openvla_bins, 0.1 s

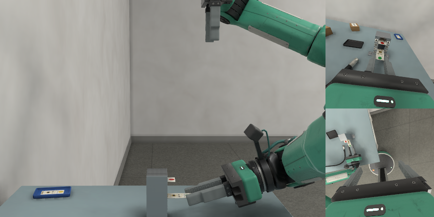R 118 -172 926, 0 99 14, 3 -14 99, 110. L 57 168 747, -96 29 2, -2 -14 99, 24. Camera 315, 0 -99 -14

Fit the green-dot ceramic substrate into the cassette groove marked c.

128 128 128 128 128 128 255 128 128 128 128 128 128 50
